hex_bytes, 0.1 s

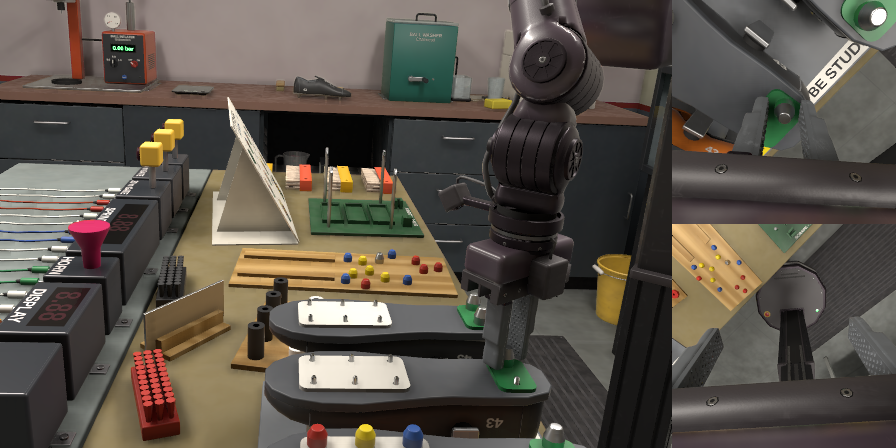R 225 -102 1371, 0 100 0, 58 0 81, 110. L 193 332 609, 0 100 0, 80 0 60, 26. Base. Camera 487, 2 32 95, 100 -5 0

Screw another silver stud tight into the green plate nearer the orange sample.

8008008008008008000007FA802804800800800FEE800800800
